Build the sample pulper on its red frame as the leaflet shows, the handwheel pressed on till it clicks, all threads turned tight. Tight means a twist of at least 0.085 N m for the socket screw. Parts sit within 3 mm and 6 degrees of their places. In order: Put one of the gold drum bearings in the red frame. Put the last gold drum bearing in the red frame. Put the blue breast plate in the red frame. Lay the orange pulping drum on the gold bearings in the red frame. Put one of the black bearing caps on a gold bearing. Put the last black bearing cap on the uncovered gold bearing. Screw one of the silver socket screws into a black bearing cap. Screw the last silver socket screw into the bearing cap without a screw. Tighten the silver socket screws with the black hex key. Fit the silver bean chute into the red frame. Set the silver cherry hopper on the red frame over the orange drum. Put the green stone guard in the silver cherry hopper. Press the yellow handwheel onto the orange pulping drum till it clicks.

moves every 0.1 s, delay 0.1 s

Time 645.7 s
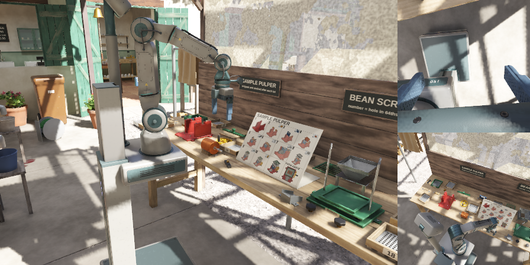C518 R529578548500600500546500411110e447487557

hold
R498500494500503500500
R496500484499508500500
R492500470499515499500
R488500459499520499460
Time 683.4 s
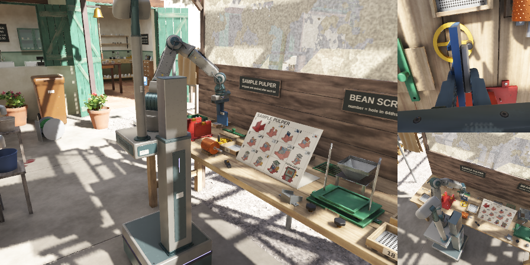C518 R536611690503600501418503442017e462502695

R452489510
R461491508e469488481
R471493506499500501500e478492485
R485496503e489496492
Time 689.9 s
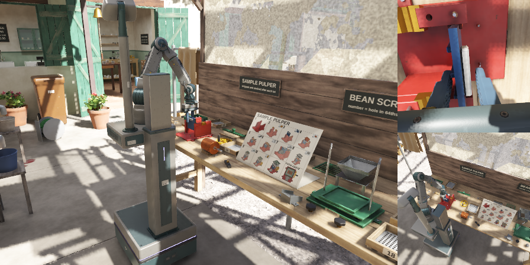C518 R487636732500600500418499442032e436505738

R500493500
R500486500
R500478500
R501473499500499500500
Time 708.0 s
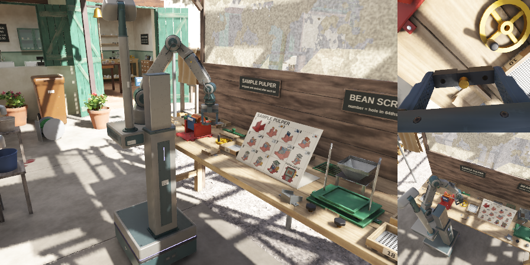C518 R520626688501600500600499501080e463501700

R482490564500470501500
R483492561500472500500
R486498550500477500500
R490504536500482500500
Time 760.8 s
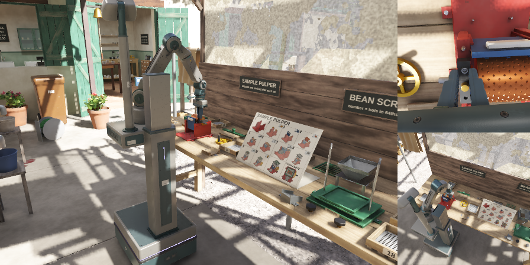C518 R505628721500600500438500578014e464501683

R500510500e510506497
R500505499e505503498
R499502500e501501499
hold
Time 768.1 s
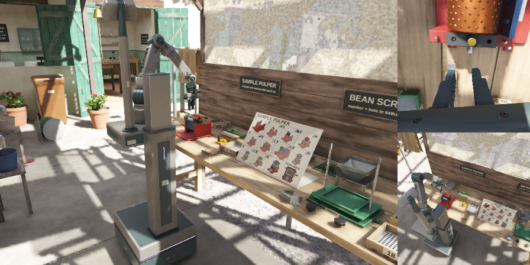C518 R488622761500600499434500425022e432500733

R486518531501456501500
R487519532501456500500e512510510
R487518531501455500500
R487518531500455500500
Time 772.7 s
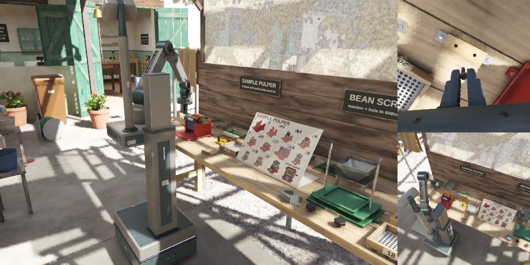C518 R476635785500600500595500469009e445509740

R506487478500457500500
R506487478500457500500
R506487478499457500500
R506487478499457500500
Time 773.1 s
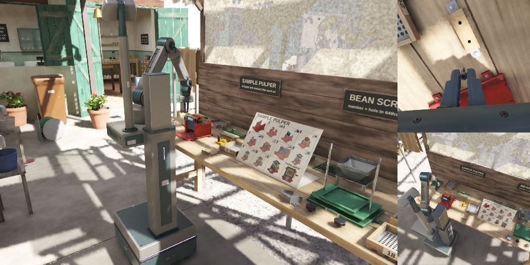C518 R479629775500600500593500537009e450503726

R506488478500457500500
R506488478500457500500
R506488478500457499500
R506487478500457499500e503492473
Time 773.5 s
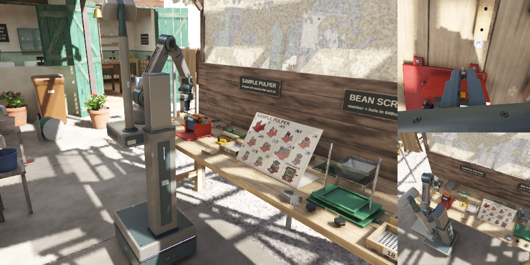C518 R482624767500600500560500580009e451500718

R506488478500457500500
R506488478500457500500
R506489479500457500500
R506490478500457500500
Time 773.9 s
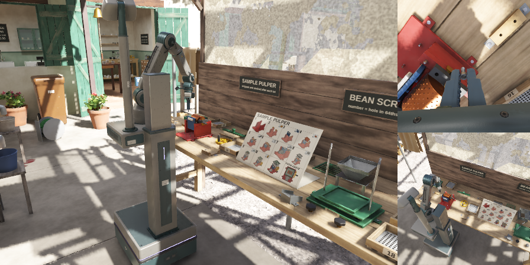C518 R484619758500600500503500600009e452497707

R506494478500458500500
R506497479500460500500
R504502483500465500500
R503507487500473500500
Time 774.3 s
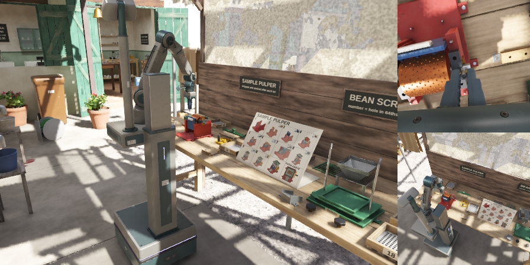C518 R486617749500600500447500585009e451495699

R502513492500484500500
R501516496499492500500
R500514499
R500510500
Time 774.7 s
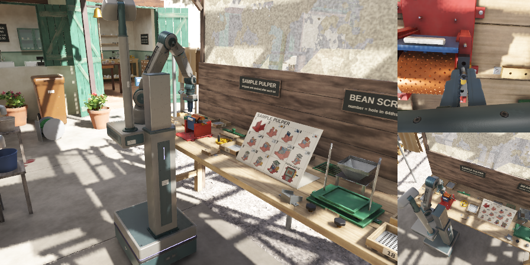C518 R487622746499600500430500572009e455497697

R500505500501500499500
hold
hold
hold
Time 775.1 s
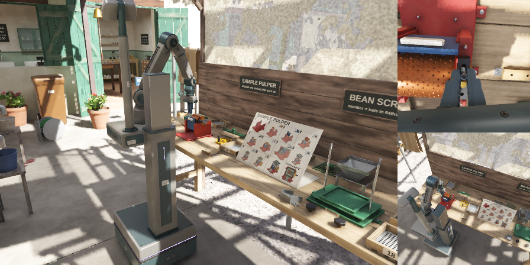C518 R487624746500600500430500572009e457497698

R500501500499499500500e504502497
R500502500e507503496
R500504500500499501500e508504497
R500505500e507504498
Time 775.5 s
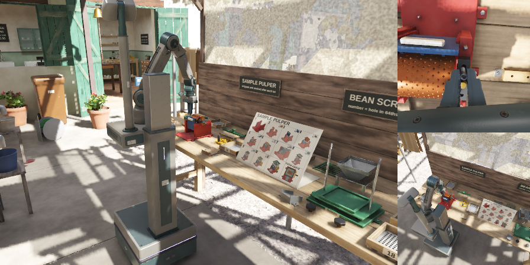C518 R487625746500600500430500571009e458498698

R500505501e506503500
R500504500e504502501
R500502500e501501501
hold
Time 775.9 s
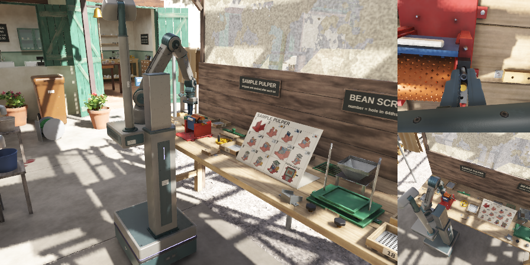C518 R487627746499600500429500571009e461499697

hold
hold
hold
R500502500
R500504500
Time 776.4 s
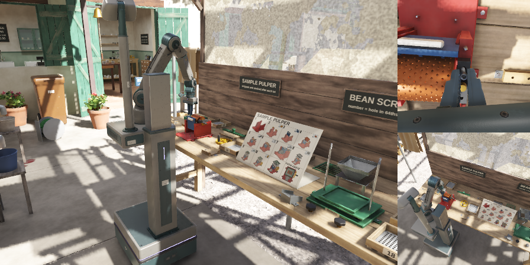C518 R487627746499600500429500571009e460499697

R500507500
R500508500
R500508499
R500506499
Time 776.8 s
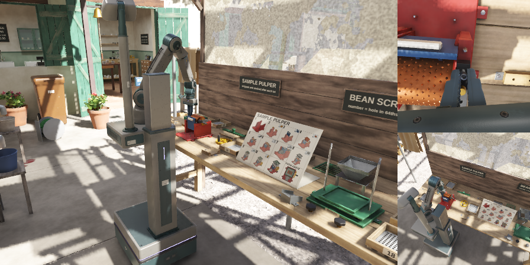C518 R487629746499600500429499571009e462501698

hold
R500501500
hold
hold
R501501500500512499500
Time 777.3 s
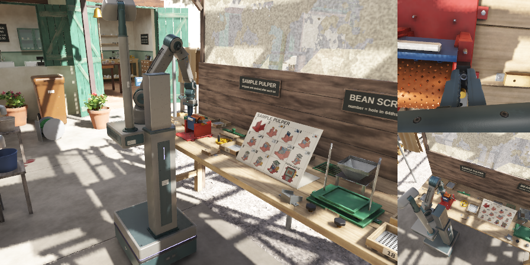C518 R487630746499600500429499571009e463501699

R501501500500526500500
R501501500500542500500
R500501500499554500500
R500501500499560500500
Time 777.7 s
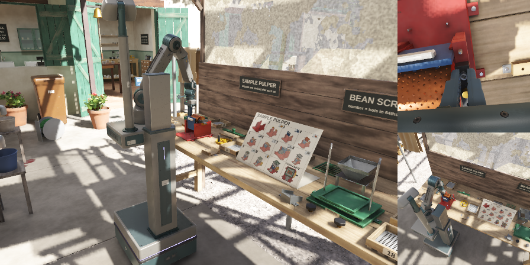C518 R487630746499600500456499590009e461500702

R500501500500561500500
R500501500500561500500
R500501500500561500500
R500501501500561500500
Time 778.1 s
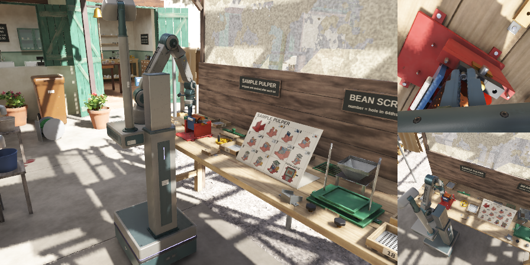C518 R487630746500600500539500592009e456499708

R500501501500561500500
R500501501500561500500
R500501501500561500500
R501501501500561500500
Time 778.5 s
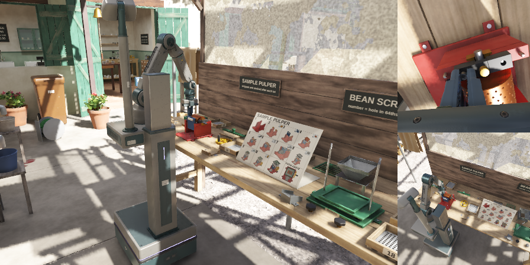C518 R487630745500600500596500529009e451498713

R501501502500561500500e493501511
R501500502500561500500
R501500502500561500500
R502500502500561500500
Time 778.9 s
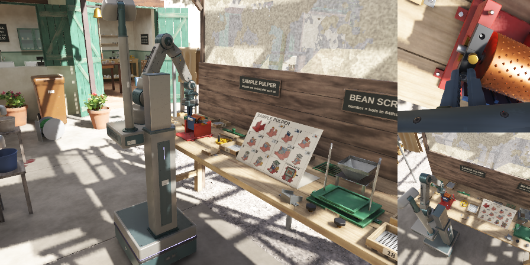C518 R487630745500600499584500446009e447498718

R502500502500561499500
R502500501500561499500
R502500501500561499500
R502500501500561499500
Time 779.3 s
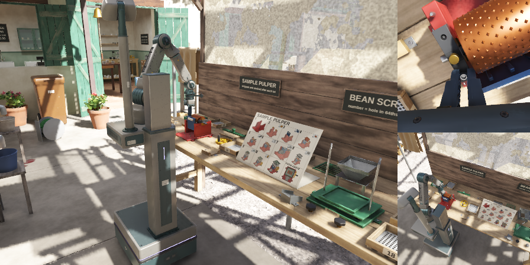C518 R486630746499600499514499401009e443499724

R502500501500561499500
R502500501500561499500
R502500500500561499500
R502500500500561499500
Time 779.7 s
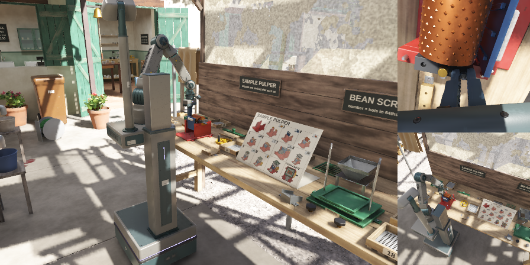C518 R486630746499600499433499426009e438501730

R502500500500561499500
R502500500500562500500
R501500499500562500500e488508517
R501500499500561499500
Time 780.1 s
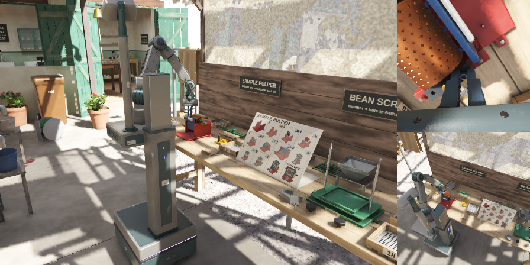C518 R487630746499600500400499503009e432504737

R501500499499559499500
R501500499499549500500
R500500499500536500500
R500500500500519500500
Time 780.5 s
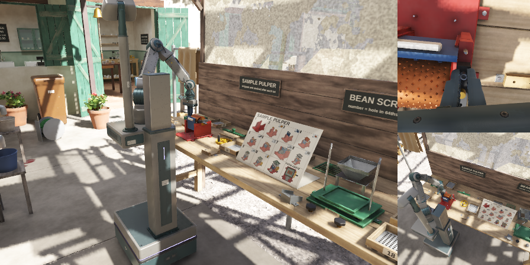C518 R487630746499600500438500579009e426508746

R500500500500507500510
R500500500500501500505
hold
hold
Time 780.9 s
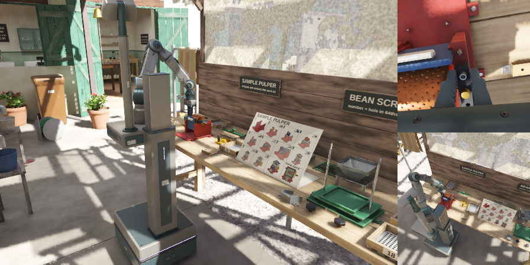C518 R487630746500600500448499585017e426509747

R500498500
R500490500
R500482500500497500500
R499485500500484500500
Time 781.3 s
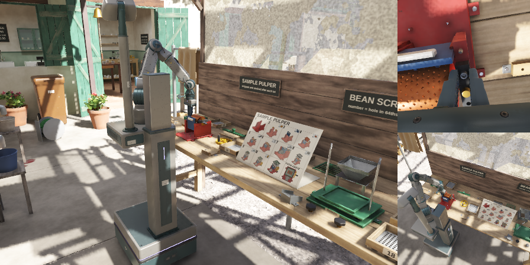C518 R487629746500600500447500585014e425508746

R499494500500469500500
R501499500500453500500
R501500500500443500500
R500500500500439500500
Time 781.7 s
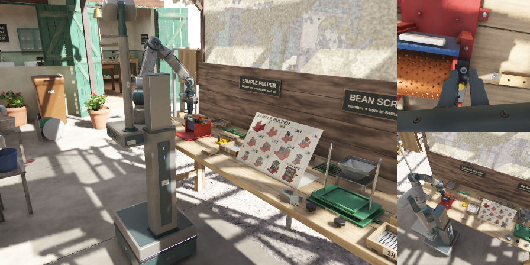C518 R487625746499600500418500557014e426504740

R500500500500438500500
R500499500500437500500
R500499500500437500500
R500500500500438500500
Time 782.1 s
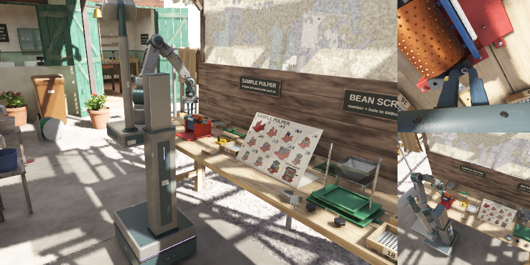C518 R487625746499600499404499473014e431500732

R500500500500438500500
R500500500500438500500
R500500500500437500500
R500500500500437500500
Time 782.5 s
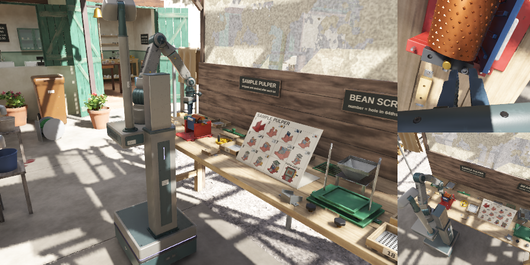C518 R487625746500600499461499408014e436498726

R500500500500438501500
R500499500500438501500e512497484
R500499500500438500500
R500500499500438500500
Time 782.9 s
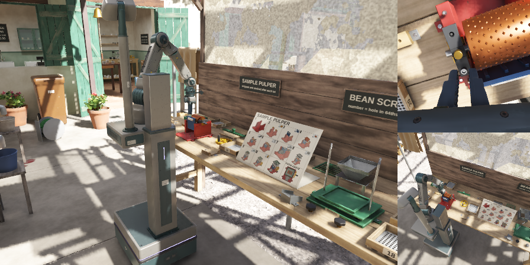C518 R487625746500600499548500412014e441497720

R499500500500437500500
R500500500500437500500
R500500500500438500500
R500500500500438500500
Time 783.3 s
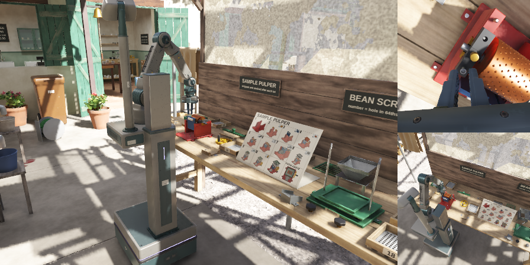C518 R487625746500600499599500483014e444496715

R500500500500438500500
R500500500500437500500
R500500500500437500500
R500500500500438500500
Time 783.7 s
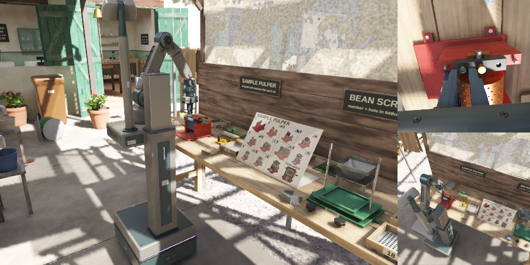C518 R487625746500600499575500566014e448496711

R500500500500438500500
R500500500500438500500
R500500500500439500500e512502486
R500500500500447500500
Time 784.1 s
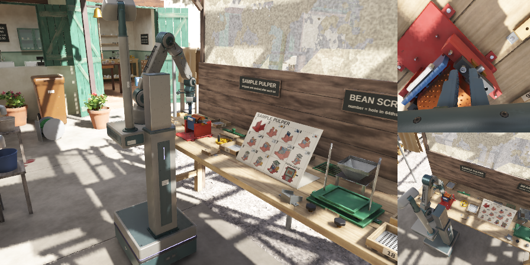C518 R487625746500600500496500600014e451497706

R500501499500458501500
R499507500500475501500
R500513500
R500514500
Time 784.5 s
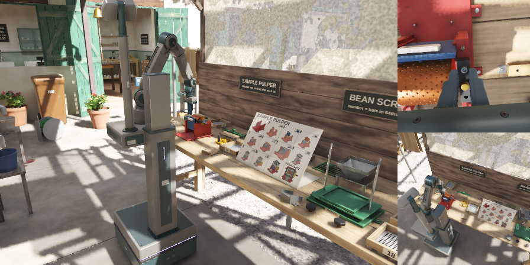C518 R487626746500600500439500579014e456498703

R500510500
R499505500
hold
hold
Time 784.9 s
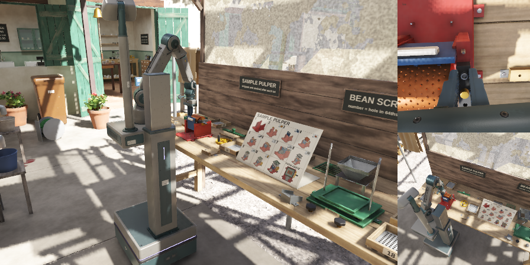C518 R487631746499600500438500579014e459500704

R500500500
R500500500500500500486
hold
hold
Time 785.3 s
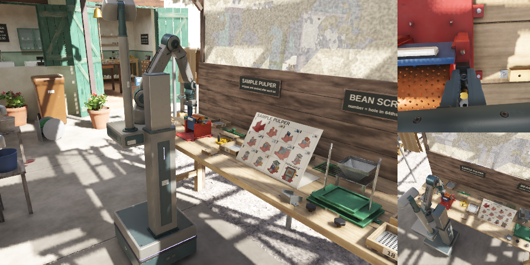C518 R487631746499600500438500579009e459500705

hold
R500500500500503500500
R500500500500516500500
R500500500500531499500
R500500500500546499500
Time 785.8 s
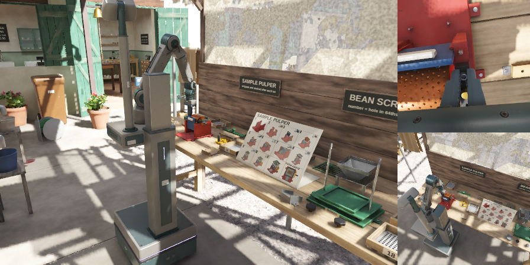C518 R487631746499600500451500587009e458500705

R500500500500556500500
R500500500500561500500
R500500500500563500500
R500500501500563500500
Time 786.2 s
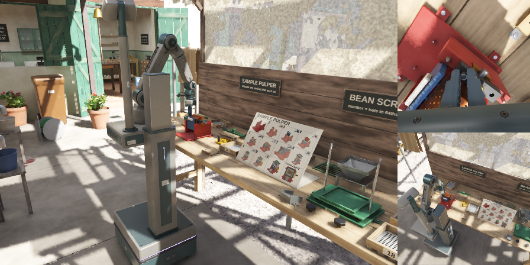C518 R487631746500600500528500596009e454499710

R500500501500562500500
R500500501500562500500
R501500501500562500500
R501500501500563500500
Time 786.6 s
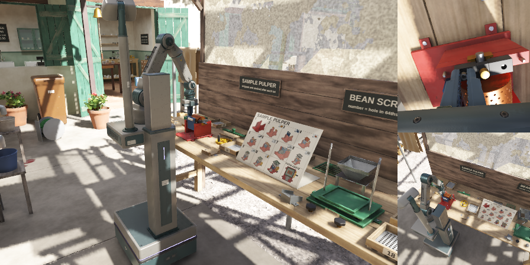C518 R487631745500600499593500537009e449498716

R501500501500563500500
R501500501500562500500
R501500501500562500500
R501500501500562500500
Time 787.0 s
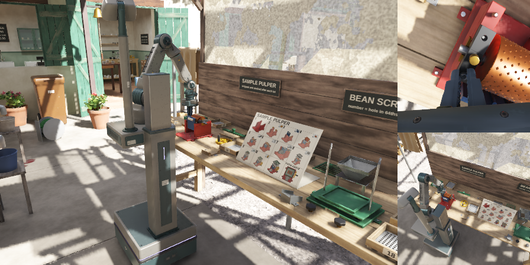C518 R487631745500600499587500451009e445499721

R502500501500563500500
R502501501500563499500
R502501501500562499500
R502501501500562499500
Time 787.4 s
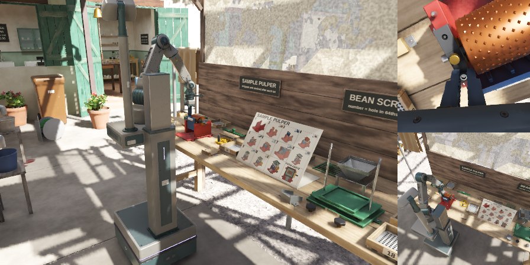C518 R486631746500600499516500401009e440500727

R502501501500563500500
R502501500500563500500
R502501500500562500500
R502501500500562500500
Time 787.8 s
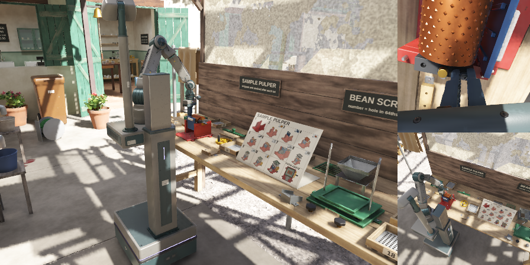C518 R487631746499600500433499426009e435502734

R501501500499562500500
R501501500499563500500
R501501500499563499500
R501501499499563499500
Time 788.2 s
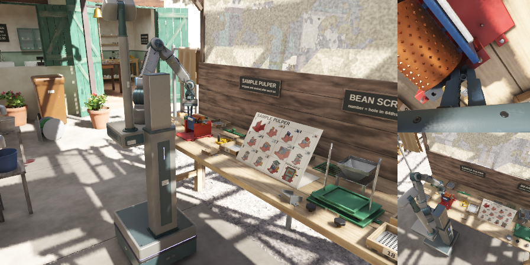C518 R487631746499600500400499506009e429506742

R501501499500561500500
R501501499500553500500
R500501500499542500500
R500501500499524500500
